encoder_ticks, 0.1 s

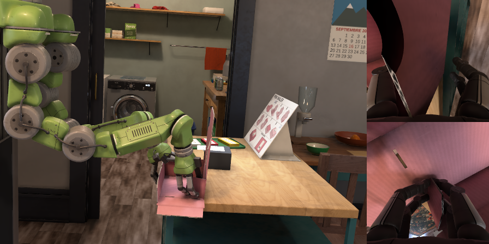R joints -8 -5 59 54 46 -114 -15, 580 -89 868, 25 19 -95, 43 86 28, 0, tips 18 -1 144, 18 12 148, -18 9 148, -18 -3 144. L joints -13 -28 52 85 19 -95 33, 523 137 845, 53 4 -85, -84 14 -52, 89, tips 18 58 147, 18 -47 148, -18 -59 146, -18 59 147. Torso joints 690. Base. Camera 459 -1463 1364, 5 98 -18, 100 -4 6
1956,1995,2723,2667,2576,750,1877,0,18,-1,144,18,12,148,-18,9,148,-18,-3,144,1904,1725,2645,3021,2267,971,2426,89,18,58,147,18,-47,148,-18,-59,146,-18,59,147,690,0,0,2048

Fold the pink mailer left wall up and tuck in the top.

1953,2006,2692,2652,2550,768,1861,0,19,9,139,18,-18,134,-18,-16,135,-18,12,137,1914,1726,2640,3019,2261,984,2436,101,18,58,147,18,-60,146,-18,-59,146,-18,59,147,689,0,0,2048
